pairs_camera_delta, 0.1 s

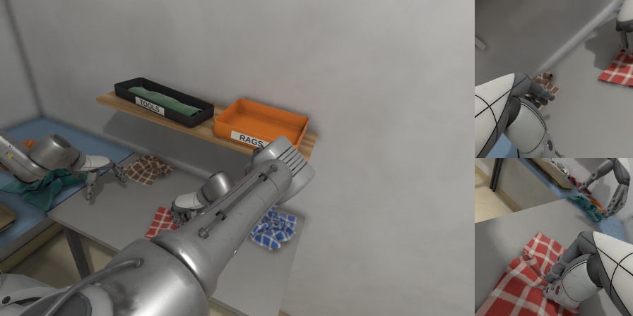R -189 232 917, -16 81 57, -97 -23 5, 2, tips 16 37 135, 23 56 136, 7 56 135, -11 52 131. L -441 100 898, -11 80 60, -54 46 -71, 104, tips 9 10 133, 25 -112 135, 6 -113 135, -11 -113 131. Base. Camera 752, 13 -81 -57

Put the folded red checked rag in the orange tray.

R: position x=-2 y=-3 z=-7 rotation rx=-0.4 ry=+1.6 rz=+1.1 grip=-2 thumb thumb_x=+3 thumb_y=+25 thumb_z=-9 index index_x=-2 index_y=-14 index_z=-6 middle middle_x=-1 middle_y=-6 middle_z=-3 ring ring_x=+0 ring_y=-1 ring_z=+0 | L: position x=+0 y=+0 z=+0 thumb thumb_x=+0 thumb_y=+0 thumb_z=+0 index index_x=+0 index_y=+0 index_z=+0 middle middle_x=+0 middle_y=+0 middle_z=+0 ring ring_x=+0 ring_y=+0 ring_z=+0 | base forward=+0 left=+0 turn_left=+0.0
